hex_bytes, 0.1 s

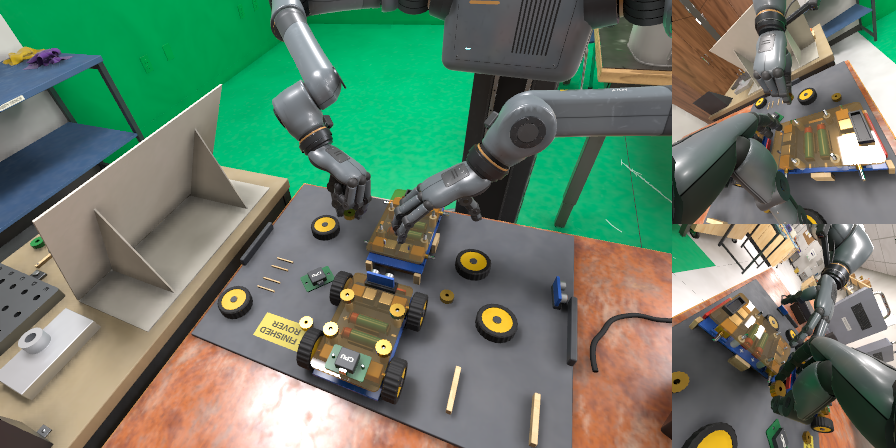R -31 490 537, -8 95 -30, 84 -10 -54, 9, tips 15 27 123, 25 61 125, 6 45 64, -14 43 57. L 127 487 486, -1 100 2, 100 1 6, 96, tips 17 25 116, 30 -117 117, 6 -118 118, -19 -118 114. Camera 595, -8 69 72, 99 12 0

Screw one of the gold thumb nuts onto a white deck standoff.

8D18BE7C879D82869EFFF80080080080080080080080080080080080072D85E8037F77ED684000800800800800800800800800800800800800
